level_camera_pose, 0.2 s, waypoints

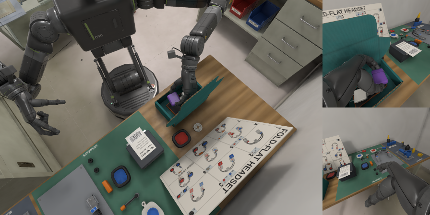R -393 593 190, 71 71 0, 0 0 -100, 96, tips 15 -12 123, 24 105 124, 6 106 125, -10 40 66, -22 39 60. L 51 672 297, -47 86 -22, -43 -1 90, 48, tips 15 -11 124, 24 -72 125, 6 -77 126, -10 -43 56, -22 -42 51. Base. Camera 1581, -2 94 35, 100 2 0
R402648297571571500500500400096t500500500i500500500m500500500r500500500l500500500 L513668324453586478457499590048t500500500i500500500m500500500r500500500l500500500 B500500500

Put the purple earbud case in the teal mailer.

R402648298i499500500l501499501 L512669324453586478457500590033t500486498i500502500m500511496
